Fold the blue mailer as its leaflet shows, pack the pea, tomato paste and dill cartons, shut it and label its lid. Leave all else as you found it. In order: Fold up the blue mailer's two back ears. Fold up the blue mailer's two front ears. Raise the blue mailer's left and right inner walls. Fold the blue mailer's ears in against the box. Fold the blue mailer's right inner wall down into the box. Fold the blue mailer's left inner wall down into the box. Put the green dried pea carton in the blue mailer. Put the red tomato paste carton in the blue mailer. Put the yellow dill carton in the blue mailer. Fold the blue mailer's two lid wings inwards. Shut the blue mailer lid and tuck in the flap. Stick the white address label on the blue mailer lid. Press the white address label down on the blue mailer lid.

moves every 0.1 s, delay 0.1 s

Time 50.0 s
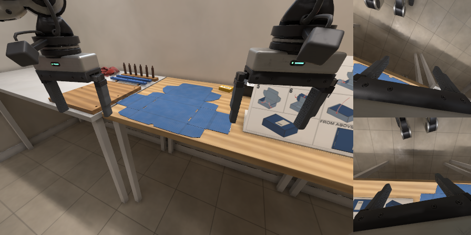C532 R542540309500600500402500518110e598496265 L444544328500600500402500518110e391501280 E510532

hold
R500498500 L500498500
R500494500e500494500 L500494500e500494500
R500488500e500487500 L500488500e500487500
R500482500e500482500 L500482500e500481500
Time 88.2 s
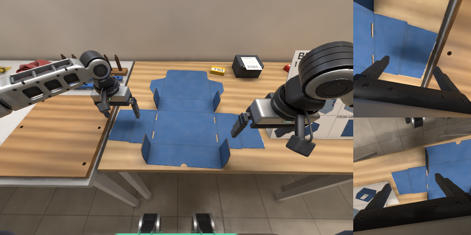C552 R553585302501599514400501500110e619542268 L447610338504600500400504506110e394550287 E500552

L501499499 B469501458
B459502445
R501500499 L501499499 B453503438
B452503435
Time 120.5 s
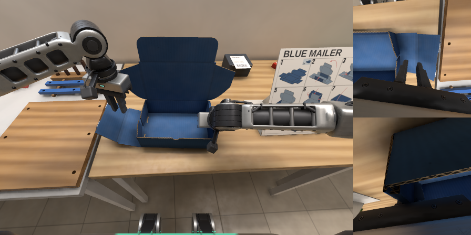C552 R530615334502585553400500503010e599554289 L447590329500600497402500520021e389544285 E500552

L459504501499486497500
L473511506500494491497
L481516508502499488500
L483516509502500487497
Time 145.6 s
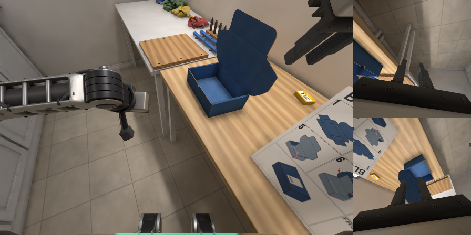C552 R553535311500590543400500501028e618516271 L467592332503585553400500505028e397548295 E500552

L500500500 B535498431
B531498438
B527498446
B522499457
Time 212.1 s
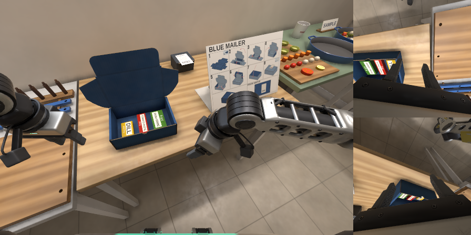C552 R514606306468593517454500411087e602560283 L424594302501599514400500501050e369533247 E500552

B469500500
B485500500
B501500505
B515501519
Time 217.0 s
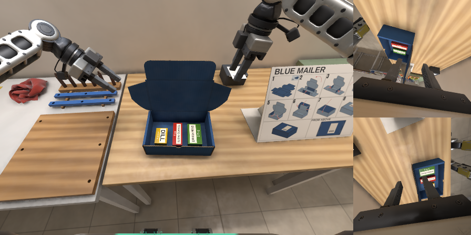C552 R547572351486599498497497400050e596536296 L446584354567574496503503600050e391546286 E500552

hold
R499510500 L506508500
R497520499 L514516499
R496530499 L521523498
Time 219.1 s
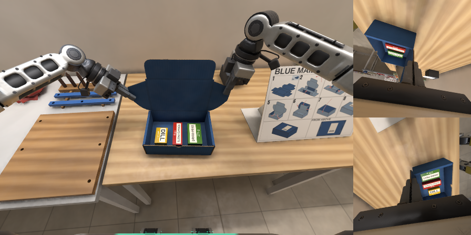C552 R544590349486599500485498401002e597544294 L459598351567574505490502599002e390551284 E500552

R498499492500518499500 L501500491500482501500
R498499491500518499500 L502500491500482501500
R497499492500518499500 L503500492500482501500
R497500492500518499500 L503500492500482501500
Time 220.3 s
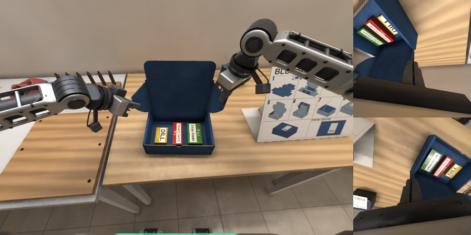C552 R538591340492599513417500444002e601546291 L464598341540573555420499560002e381551272 E500552

R493500494501518500500 L507502495501482500500
R493500495502518500500 L507502495501482500500
R492501495502518501500 L507503496502482499500
R492501495503518501500 L507503496502482499500
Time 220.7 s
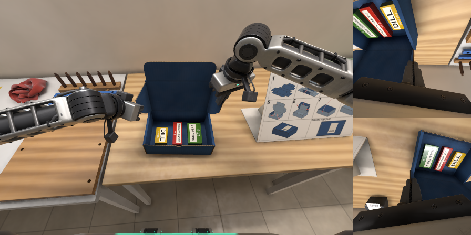C552 R535591337495598517405501468002e599548291 L467598338524571566407498536002e387559275 E500552

R492501495503518501500 L508503496503482499500
R492501495503518501500 L508503497503482499500
R492502496503518502500 L508503497503483498500e524518512
R493502496504517502500 L507504497504483498500e525517510
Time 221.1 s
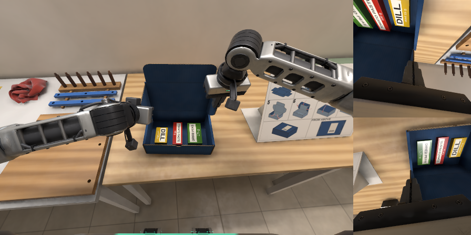C552 R532592335499597523400501495002e597550292 L471599337507567574401499510002e397568280 E500552

R493503494506516502500 L507505497506485498500
R494505493508513502500 L505506496508487498500
R497508490512508501500 L502509494512492498500
R499511488516504500500 L500511492516496499500
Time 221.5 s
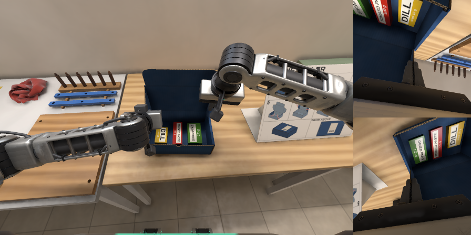C552 R529594332502593536401498513002e596554291 L473601335495557582400503492002e405575280 E500552

R500513487517502500500 L499513492517498500500
R500513487517501500500 L499513493516499500500e500510488
R501511489514500500500 L499511494514500500500e501508491
R500509492511500500500 L499509495511499500500e502507493
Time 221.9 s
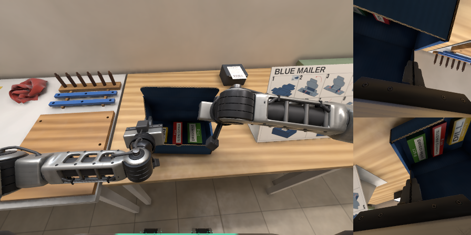C552 R529600327503581558401495513002e599559286 L473606331495534594400506492002e405580275 E500552

R500505496 L499506497506499500500
hold
R500500500500500501500
hold
hold
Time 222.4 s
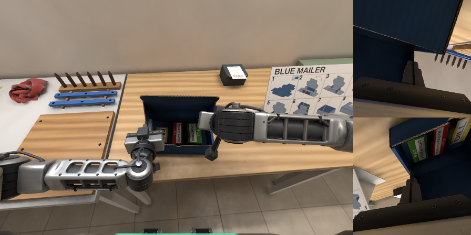C552 R529601326503578563401494512002e599561285 L473607331495529596400506492002e405581274 E500552

R500500500500501500528
hold
R500500500
hold
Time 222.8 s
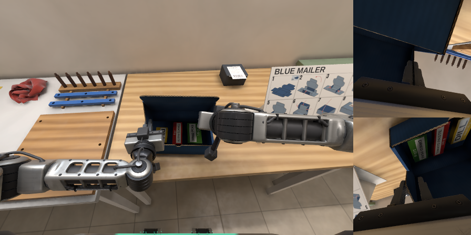C552 R529601326504578563401494513030e599561285 L473607331494529596400506492002e405581274 E500552

R500498498
R500489492499498500500
R502480486499496499500e506489502
R509478487497492497500e515481498
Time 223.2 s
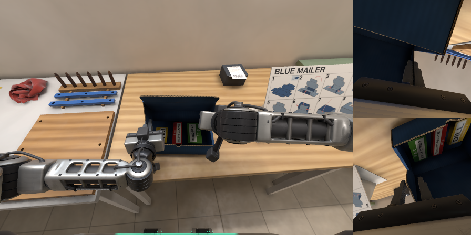C552 R529596322502578562401495510030e600559286 L473607331494529596400506492002e405581274 E500552

R518481493496488496500
R524484499495485495500
R527487502495484494500
R525487504494484494500
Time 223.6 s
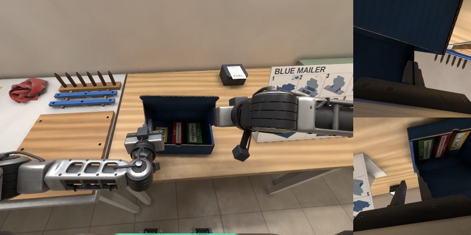C552 R539589321496582557401502489030e612548278 L473607331494529596400506492002e405581274 E500552

R522487506494484495540
R514486509495483495500
R507485510495483494500
R500484512494484494500
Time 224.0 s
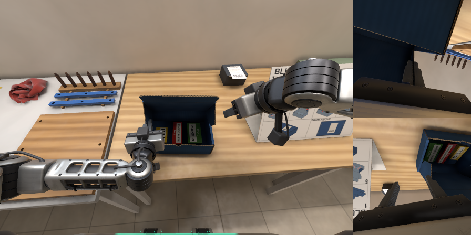C552 R546583324489587547407508464070e618540271 L473607331494529596400506492002e405581274 E500552

R495483514494484494500
R493482515495484494500
R492483515495484494500
R492483515495484494500
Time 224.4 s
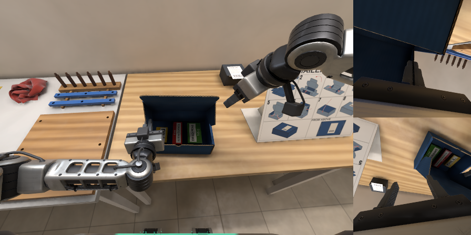C552 R543575330487592537419512442070e614537279 L473607331494529596400506492002e405581274 E500552

R493482514495483495500
R492483514495483495500e487488517
R490485513495484494500
R482488511495484494500
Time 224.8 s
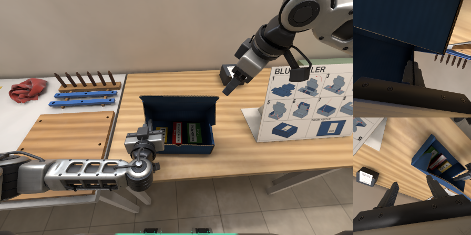C552 R539568336487596526437512423070e607532287 L473607331494529596400506492002e405581274 E500552

R473491509495484494500
R461497505495484494500
R452502501495485495500
R448504500495485495500
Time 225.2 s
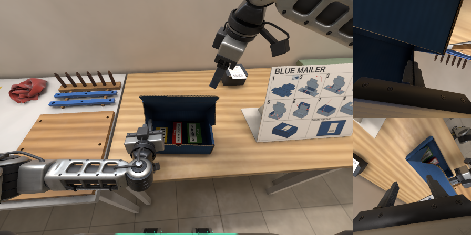C552 R521566339490599513461509408070e591530299 L473607331494529596400506492002e405581274 E500552

R447504500495485495500
R447504499495485495500
R447504499495484495500e444492514 Le501500500
R448504499496484495500
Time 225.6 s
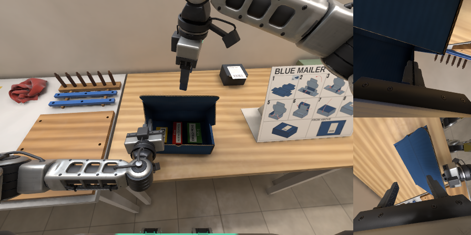C552 R500568339495600505482504402070e567527308 L473607331494529596400506492002e405581274 E500552

R451506496496485495500
R467515483497491497500
R484526471499496499500
R496537476
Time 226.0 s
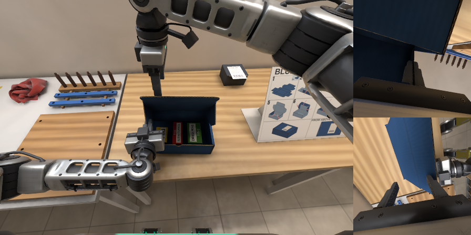C552 R486574332501600500497500400070e553529309 L473608331494528596400506492002e405581274 E500552

R499545489
R500541507 L501499501
R500529517
R501511509
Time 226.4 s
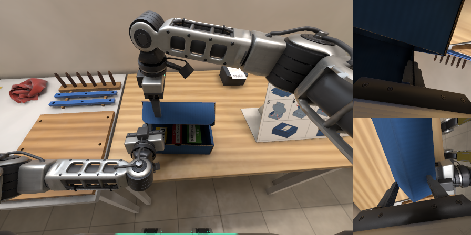C552 R485589332501600499498499400071e553538309 L473607331494529595401506492002e405581274 E500552

R501496497e503494501
R501489491
R501488492 L501500499500500500524
R501493496
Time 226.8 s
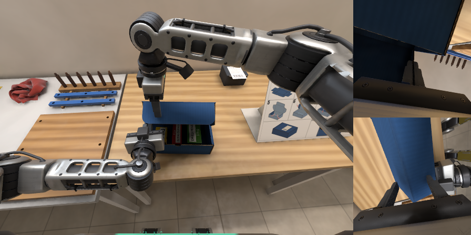C552 R485585329500600500498500400070e554535309 L473607331494529595401506492014e405581274 E500552

R501498499
L500500500
R500500500 L500500498
L501497489505500500500
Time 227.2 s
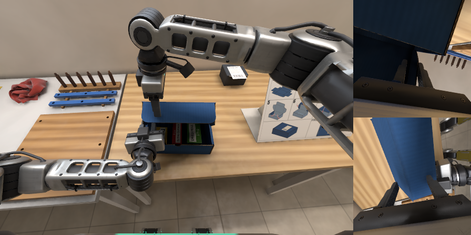C552 R485585329500600500497500400070e554535309 L473607330494529595401506492026e405581274 E500552

L501493478509500500500
L502491473511500500500
L500493476510501499500
L489498490503505496500e481490494
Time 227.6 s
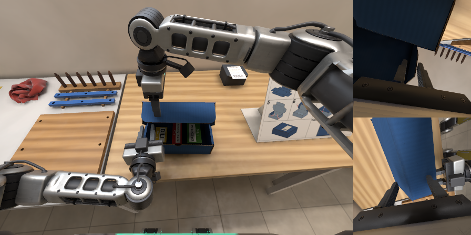C552 R485585329500600500497500400070e554535309 L474604320495516599401508493026e405585269 E500552

L477503504494509493500e462471495
L472505511490511492500e455461492
L473505512489511492474
L478506513488510492500
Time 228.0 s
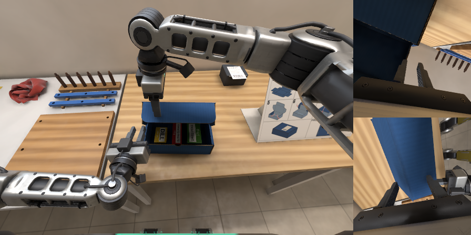C552 R485585329500600500497500400070e554535309 L463606323512527596402519507017e388570266 E500552

L484506515487509492500
L490506518487509492500
L495506520486509492500
L498506521486509493500
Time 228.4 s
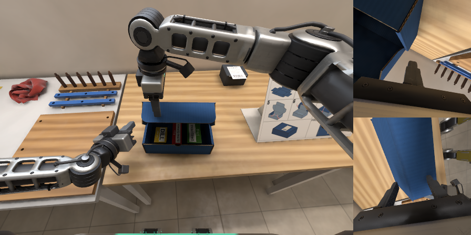C552 R485585329500600500497500400070e554535309 L458609331528543586407533514000e379557263 E500552

L499505521486508493500
L499505521486508493500
L499506521486509493500
L500507521486509493500
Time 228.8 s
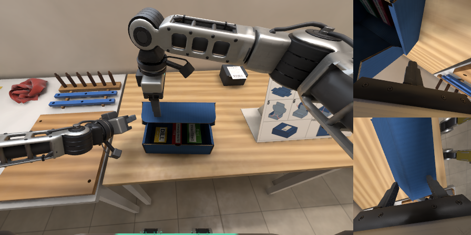C552 R485585329500600500497500400070e554535309 L457611340543556571413546517000e378550267 E500552

L501506520485508492500
L501506520486508492500
L500505520487508492500
L500505520487507493500
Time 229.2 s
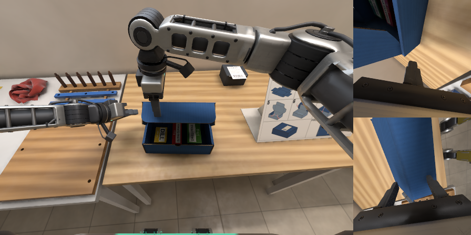C552 R485585329500600500497500400070e554535309 L458614349558562552421559517000e384537281 E500552

L498503522487507493500e539461544
L501504520487508493500e537481534
L507508514486508493500e532501526
L515509509486508492500e528513521
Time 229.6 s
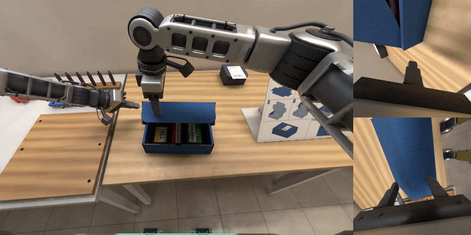C552 R485584329500600500497500400070e554535309 L459615358570564532430570513000e400527296 E500552

Re500499500 L521511505487509491500e527523517
L525511503488509490500e527530514
L527511501488508490500e528533511
L532510500489507491500e529535508
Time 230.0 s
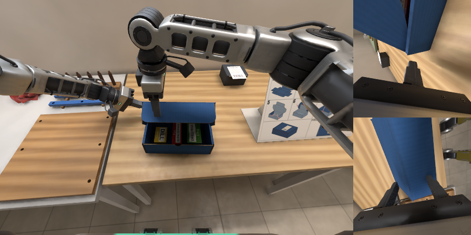C552 R485584329500600500497500400070e554535309 L470620359581557510442581507000e412539303 E500552

L538510500491506493500e529536504
L537509499494505495500e527532502
L532508499496503496500e523525499
L520505500498501498500e515513500
